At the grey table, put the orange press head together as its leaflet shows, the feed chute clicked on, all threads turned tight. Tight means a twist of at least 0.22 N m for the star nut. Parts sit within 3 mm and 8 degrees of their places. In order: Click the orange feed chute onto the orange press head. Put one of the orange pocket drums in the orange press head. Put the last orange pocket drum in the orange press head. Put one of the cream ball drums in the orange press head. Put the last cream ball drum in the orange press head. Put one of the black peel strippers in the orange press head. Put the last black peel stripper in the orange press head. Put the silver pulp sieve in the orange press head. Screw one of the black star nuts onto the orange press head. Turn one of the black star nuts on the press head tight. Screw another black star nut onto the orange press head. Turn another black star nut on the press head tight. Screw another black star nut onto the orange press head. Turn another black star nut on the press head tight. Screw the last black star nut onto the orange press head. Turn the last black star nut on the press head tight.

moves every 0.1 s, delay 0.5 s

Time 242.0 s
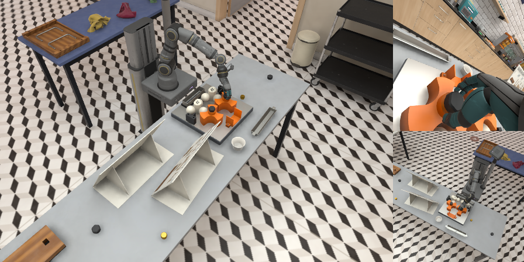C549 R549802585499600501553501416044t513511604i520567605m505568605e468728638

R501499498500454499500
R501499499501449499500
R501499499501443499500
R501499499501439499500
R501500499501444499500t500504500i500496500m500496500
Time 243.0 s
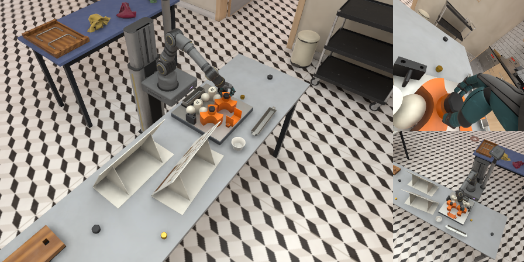C549 R549801584500600500591500541043t513511604i520567605m505567605e474732624

R500500500500549501500t501514497i499494499m500493498
R500500501500562500500t502517496i499491499m500491498
R499500500500563500500t502518496m500490498
R499500500500557500500
R499500500500550500500i499490498
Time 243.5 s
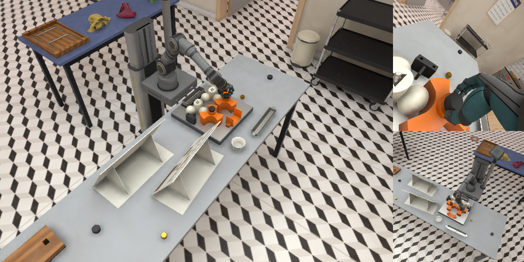C549 R549801584500600500588500547033t513517604i520562605m505563605e475733622

R500500500500545500500
R500500500500543500500
R500500500499543500500
R500500500499544500500
R500500499499551500500
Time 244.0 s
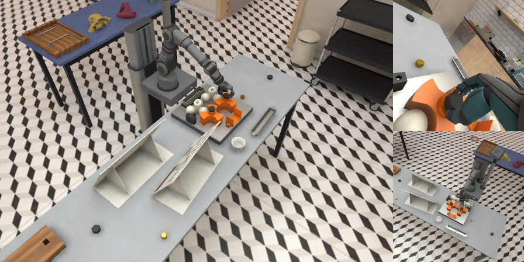C549 R549801584499600501593501463032t512518604i520562605m506563605e465728635

R500500499499559500500
R500499499499566501500t504517496
R500499499499568501500
R499500499499569501500
R499500499499568501500
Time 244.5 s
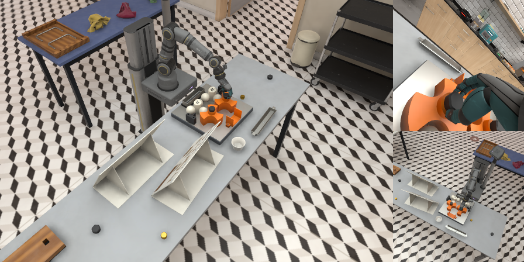C549 R549801584500600502541501409032t512518604i521562605m506563605e467728638

R499500499499557501500
R499500499500543501500
R498499499500531500500
R498499500500527500500t507519495
R498500500500526500500
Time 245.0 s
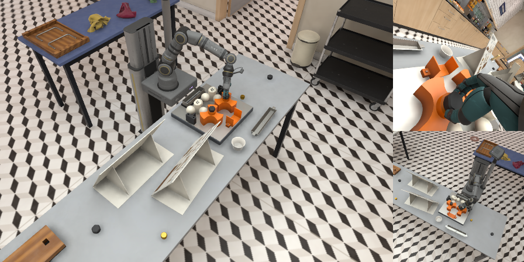C549 R549801584501600500444501417032t512517605i521561605m506561605e488736636

R498500500501526500500t509520495
R498500501501519500500
hold
R498499501500504500500
Rt509519495
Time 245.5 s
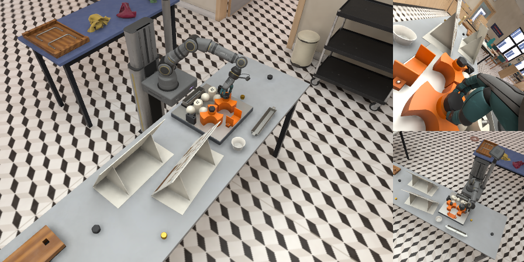C549 R549801584501600499414500449031t510517604i521560605m506562605e499745632

hold
R499499500500500500500
Rt510519495m498491497
hold
hold
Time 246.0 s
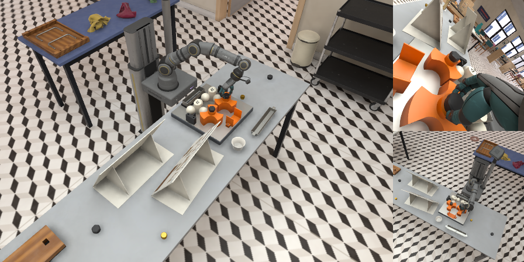C549 R549801583501600499407500463031t511518604i522560605m506562605e502749630

R499499500500500500500
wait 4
Rt505510498i498496499m500494499
R498499502501502500500t500501500i500499500m500499500
R497499502t500499500i500501500m500501500
Rt500499500i500502500m500502500
Rt500499500i500502500m500502500
Rt500499500i500502500m500503500
Rt499493500i499508500m500507500
Rt499492500m500505500
Rt500495500i499505500
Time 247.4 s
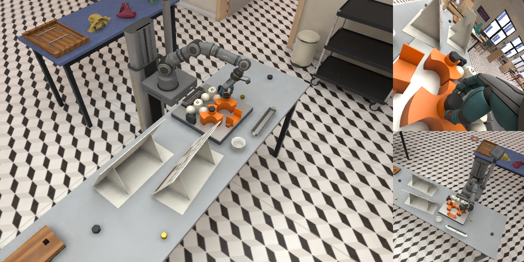C549 R549801584500600500407500464034t513515605i522561605m505563605e502749630

Ri499501500
Rt500501500
hold
hold
hold
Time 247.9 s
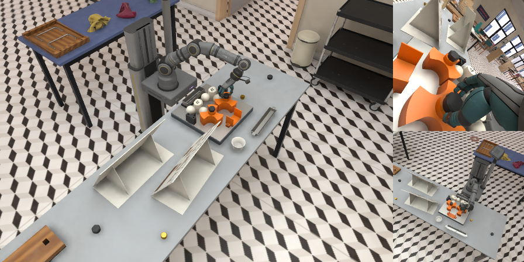C549 R549801584500600500407500464049t513508605i520570605m505570605e502749630

R499495500499500498500
R499486500497500495500
R498475501493500490500t500499500i500501500m500501500
R498465502490500486500
R501465505489496484500
R508473511490490487500
R516487516491484492500
R521500519492481497500
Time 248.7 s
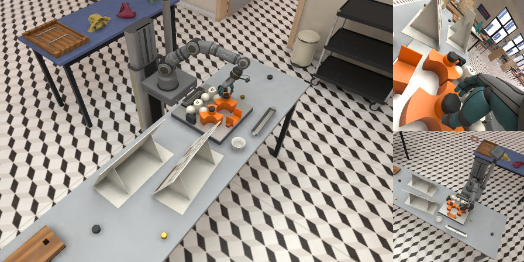C549 R549796584508600495407506464049t513509605i520570605m505570605e499746632

R524509521493479500500
R524512522494478502500
R525513522495478503500
R524513522495478502500
R524513521494478502500
